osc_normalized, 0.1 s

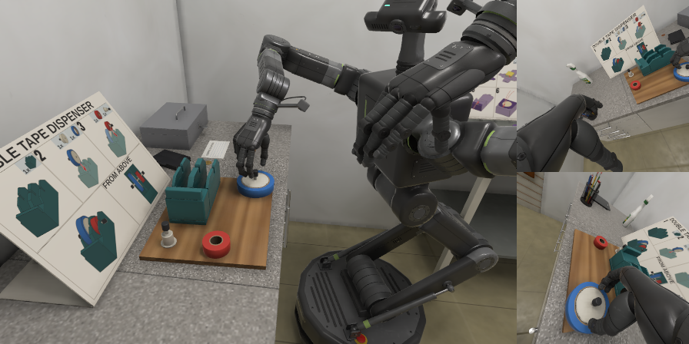R 459 58 78, 0 -1 -100, 67 74 -1, 55, tips 15 8 125, 23 76 125, 6 80 125, -10 40 66, -22 39 60. L 307 422 321, 0 0 -100, -100 0 0, 96, tips 15 12 123, 21 -106 124, 4 -106 125, -13 -107 122, -28 -104 102. Base. Camera 551 761 513, -12 -84 -53, -99 14 1

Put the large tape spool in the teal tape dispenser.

[0.000, 0.002, -0.011, 0.000, 0.000, 0.000, 0.17, 0.000, 0.023, -0.001, 0.000, 0.000, 0.000, 0.000, 0.000, 0.000, 0.000, 0.000, 0.000, 0.000, 0.000, 0.000, 0.000, 0.000, 0.000, 0.000, 0.000, 0.000, -1.00, 0.000, 0.000, 0.000, 0.000, 0.000, 0.000, 0.000, 0.000, 0.000, 0.000, 0.000, 0.000, 0.000, 0.000, 0.000, 0.000, 0.000, 0.000]
